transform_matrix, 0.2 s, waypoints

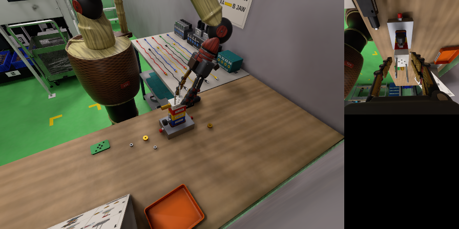R 599 70 205, -14 -48 -87, 96 -28 0, 61. Base. Camera 937 -314 650, -48 46 -74, 69 72 0
matrix: 0.248 0.959 -0.140 0.599 0.832 -0.284 -0.476 0.070 -0.496 0.002 -0.868 0.205; gripper: 0.061
base: 0.000 0.000 0.000

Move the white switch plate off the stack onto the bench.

matrix: 0.247 0.959 -0.140 0.595 0.832 -0.284 -0.477 0.055 -0.497 0.002 -0.868 0.193; gripper: 0.034
